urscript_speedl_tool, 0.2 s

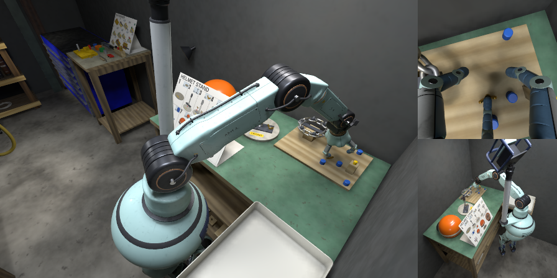R 571 683 703, 41 88 23, -1 25 -97, 75, tips 0 -46 147, 39 23 146, -38 23 146. Base. Camera 738, -1 66 75, 100 1 0

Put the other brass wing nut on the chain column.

speedl(in_tool([-0.009, 0.002, -0.006, 0.01, -0.03, -0.02]), a=5)
rq_move(106)
set_thumb([0.000, 0.000, 0.000])
set_index([0.000, 0.000, 0.000])
set_middle([-0.006, 0.002, 0.001])
set_base([0.000, 0.000, 0.00])
